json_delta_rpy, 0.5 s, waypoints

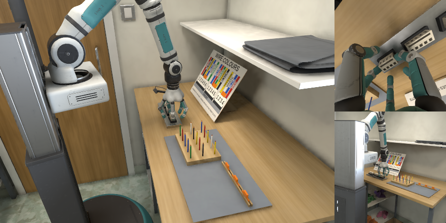R 491 10 50, 1 2 -100, 97 -26 0, 75, tips 0 -51 147, 28 -9 147, 25 35 147, -25 35 147, -28 -9 147. Base. Camera 23 -912 630, 37 80 -48, 90 -44 -4

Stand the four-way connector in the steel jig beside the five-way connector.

{"arm": {"position": {"x": 0.0, "y": 0.0, "z": -6.0}, "thumb": {"thumb_x": 0.0, "thumb_y": 0.2, "thumb_z": 0.0}, "index": {"index_x": -4.7, "index_y": 2.6, "index_z": -2.2}, "middle": {"middle_x": 0.7, "middle_y": 0.5, "middle_z": 0.3}, "ring": {"ring_x": -0.7, "ring_y": 0.5, "ring_z": 0.3}, "little": {"little_x": 4.5, "little_y": 1.8, "little_z": -2.0}}, "base": {"forward": -0.2, "left": 0.3, "turn_left": 0.0}}
